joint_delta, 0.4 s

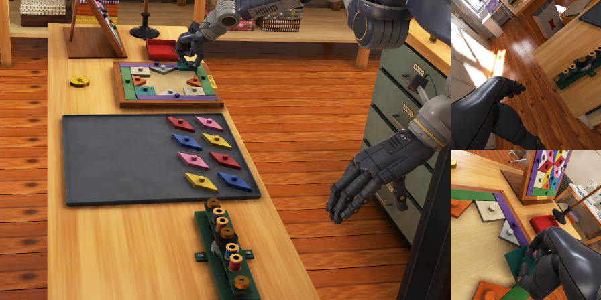R joints 88 92 -118 66 69 -35 55, 411 -706 39, 3 -5 -100, 55 -83 6, 2, tips 18 34 106, 18 59 108, 6 44 67, -10 41 60, -22 40 54. L joints -95 -67 142 126 79 -112 21, 335 347 252, 0 0 -100, -100 0 0, 96, tips 15 12 123, 21 -106 124, 4 -106 125, -13 -107 122, -28 -104 102. Torso joints 548. Base. Camera 812 1149 827, -25 -84 -49, -97 23 10

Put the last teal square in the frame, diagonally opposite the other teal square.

R495492484500491526503498t500501499i501497499m500500500r500500500l500500500 L501502498501498501499500 T501 B500500500
